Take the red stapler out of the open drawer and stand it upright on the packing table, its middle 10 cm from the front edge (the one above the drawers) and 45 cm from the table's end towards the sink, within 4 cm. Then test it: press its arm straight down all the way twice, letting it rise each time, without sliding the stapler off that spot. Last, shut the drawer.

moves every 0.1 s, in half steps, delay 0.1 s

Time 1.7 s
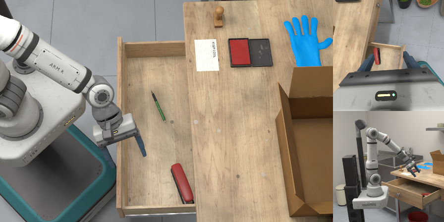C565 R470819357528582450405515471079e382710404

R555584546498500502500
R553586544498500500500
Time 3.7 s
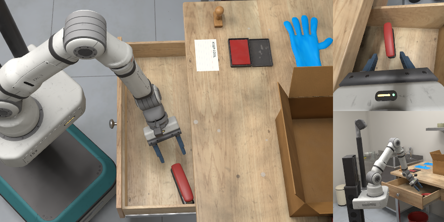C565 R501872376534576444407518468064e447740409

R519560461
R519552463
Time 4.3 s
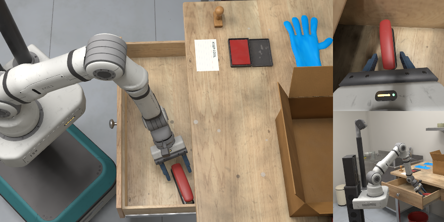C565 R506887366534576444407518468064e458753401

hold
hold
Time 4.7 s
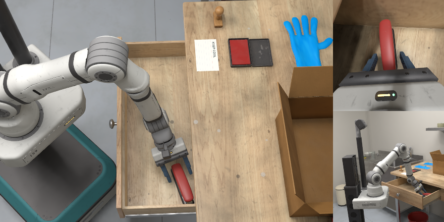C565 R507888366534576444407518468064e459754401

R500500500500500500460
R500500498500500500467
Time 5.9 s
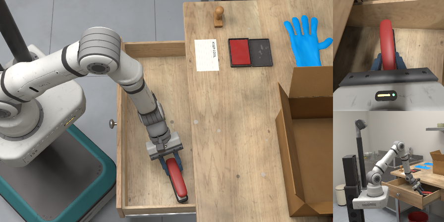C565 R501880369532576443406516470035e453747404

R479390543488508494500
R489388544488506494500
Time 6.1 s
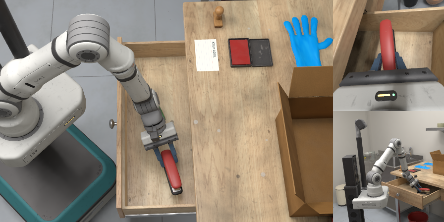C565 R497870373531573439405516472035e447740408

R503390550490502496500
R518396558494496498500
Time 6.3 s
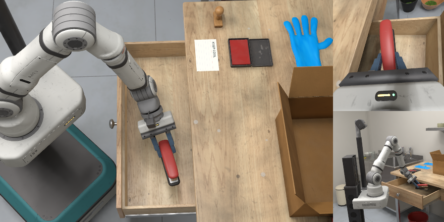C565 R496859378531570435405517473035e439733412

R538410565500486500500
R556428572504476502500
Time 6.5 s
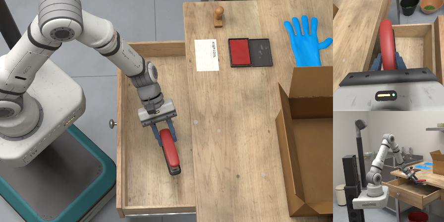C565 R497848383532568434405517472035e432728415

R578454574506468502500
R592474571508464502500
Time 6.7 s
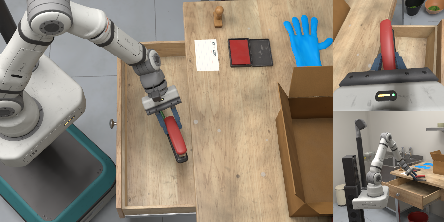C565 R503840391536569437408517465035e427725416

R598492569508462504500
R596504567506460504500
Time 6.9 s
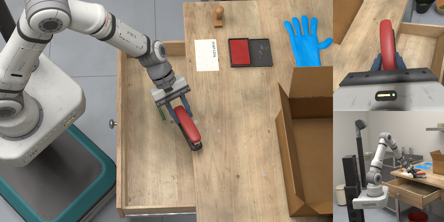C565 R512838398543571444412517455035e427725417

R590512561504462504500
R580518554504464504500
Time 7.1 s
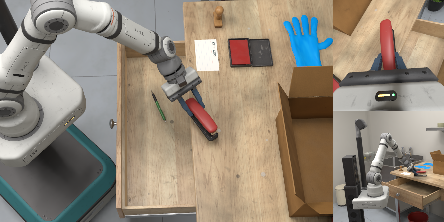C565 R522838405548573452419517444035e430727418

R559524540504472502500
R539528527502482500500
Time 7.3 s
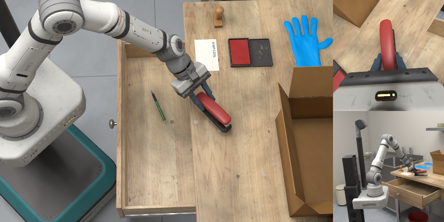C565 R530840411553575460427516434035e434730419

R518526513500492500500
R506522506500496500500
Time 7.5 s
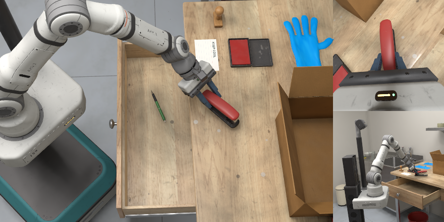C565 R534842414555575464431517429035e437733420

R500512500
hold
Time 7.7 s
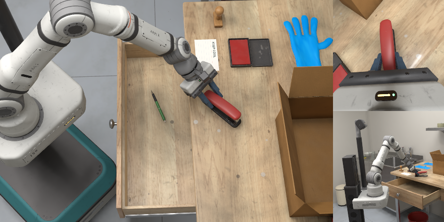C565 R535845415555576465432516428035e439734420

hold
R500500500
hold
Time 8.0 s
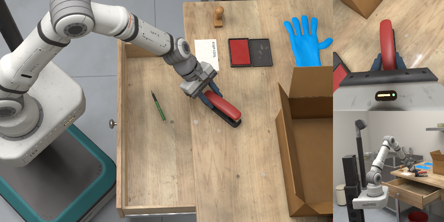C565 R535845415556575465433517428035e439734420

hold
hold
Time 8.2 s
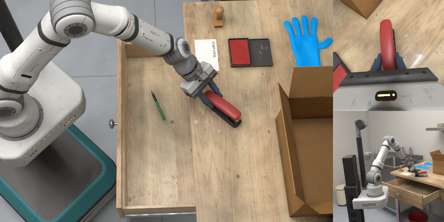C565 R535845415556575465433516428035e439734420

R500498500
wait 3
R500498500500500500515
R500500500
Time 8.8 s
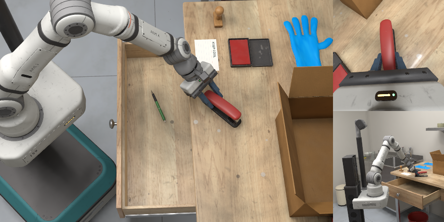C565 R535845415556576465433516428035e439734420

hold
hold
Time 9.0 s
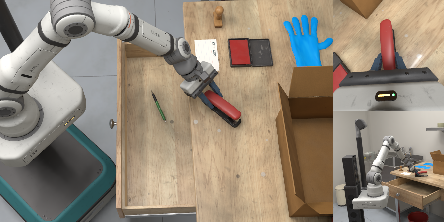C565 R536845415555576465433516428037e439734420

hold
hold
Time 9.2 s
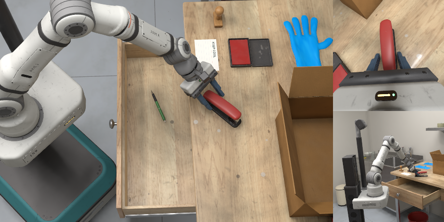C565 R536845415556576465433516428050e439734420

hold
R498492498
R498480496
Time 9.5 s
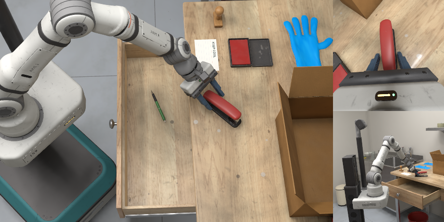C565 R535845415556576465433516428050e439734420

R510464486496500502500
R529450469492500506500
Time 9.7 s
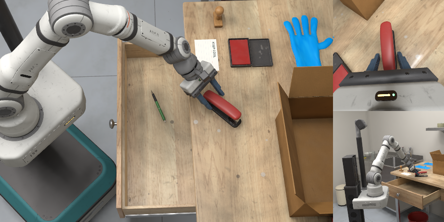C565 R535843414555576465433516428050e438733420

R551450453488502512500
R560458442486502516460
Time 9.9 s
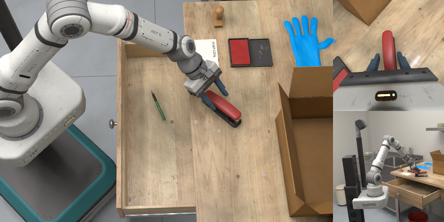C565 R539837410553576462432512427050e437733419

R556474446486500514460
R543486459490500508460
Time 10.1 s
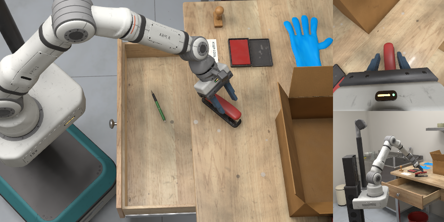C565 R545833404548577458431504428044e440734417

R525494475496500502460
R512498490498500500500
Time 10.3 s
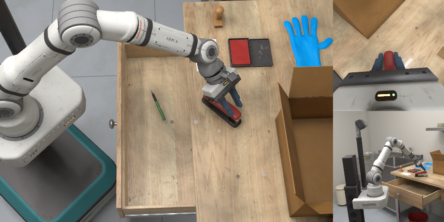C565 R549832400546577456431500428026e443737415

R502498498
hold
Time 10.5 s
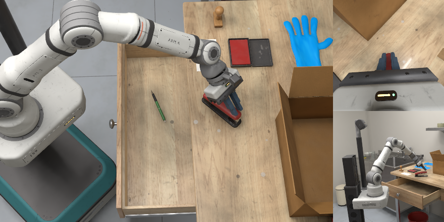C565 R550832400546577456431500428008e444738415

hold
hold
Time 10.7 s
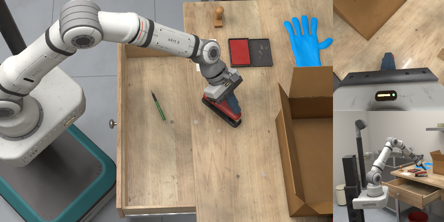C565 R550832400546577456431500428000e444738415

R502516500
R502532500
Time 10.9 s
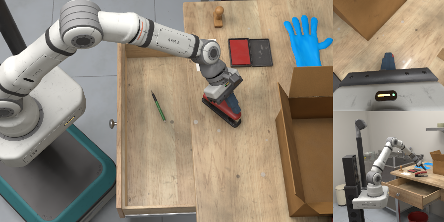C565 R550832400546577456431500428000e444738415

R504548496
R504550496
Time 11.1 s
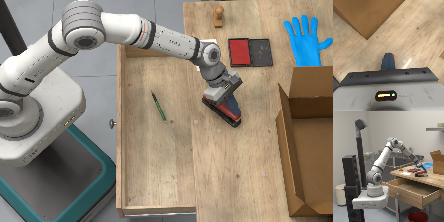C565 R550836400547577456431500428000e446739415

R504552496
R502548498
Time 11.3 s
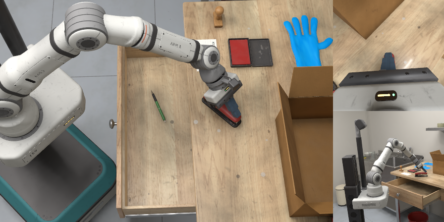C565 R551839399547576455431501428000e447741415

R498546500
R496548502
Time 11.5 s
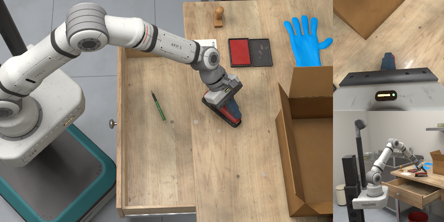C565 R551839399549575455431501428000e448742415

hold
R496548502
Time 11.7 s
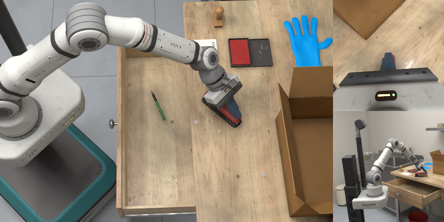C565 R551839399549574455431501427000e448742415

hold
hold
R494530502
